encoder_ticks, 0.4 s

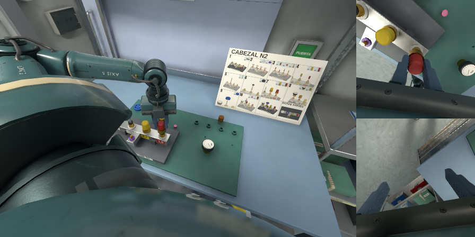R joints 116 56 -94 121 -68 98 -114, 358 -214 330, 0 0 -100, 0 100 0, 110. L joints 86 94 -98 131 -98 81 88, 293 376 145, -1 0 -100, 77 -64 -1, 27. Torso joints 493. Base. Head 47 46. Camera 84 59 562, 47 51 -72, 73 -68 0
3367,2690,984,3427,1271,3162,749,110,3024,3119,930,3538,933,2968,3047,27,493,0,0,2048,2585,2569

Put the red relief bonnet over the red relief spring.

3367,2691,984,3428,1271,3162,749,110,3012,3113,921,3531,920,2950,3046,16,493,0,0,2048,2584,2569
